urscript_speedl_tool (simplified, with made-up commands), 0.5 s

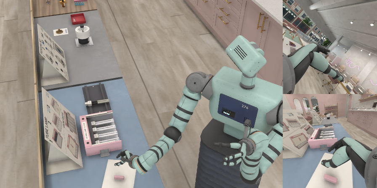R -147 1398 1189, -76 64 10, 13 0 99, 21, tips 12 16 104, 13 63 106, 6 37 62. L 256 948 837, -99 -12 -10, -12 24 96, 81, tips 13 10 103, 18 -89 104, 3 -89 105. Base. Camera 1514, -1 63 78, 100 2 0

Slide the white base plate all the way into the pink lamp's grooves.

right: speedl(in_tool([0.001, 0.002, 0.002, 0.00, 0.00, 0.00]), a=5)
right: rq_move(187)
right: set_thumb([0.000, 0.000, 0.000])
right: set_index([0.000, 0.000, 0.000])
right: set_middle([0.000, 0.000, 0.000])
left: speedl(in_tool([0.002, 0.004, 0.002, 0.00, 0.00, 0.00]), a=5)
left: rq_move(0)
left: set_thumb([0.000, 0.000, 0.000])
left: set_index([0.000, 0.000, 0.000])
left: set_middle([0.000, 0.000, 0.000])
set_base([0.023, 0.054, 0.025])
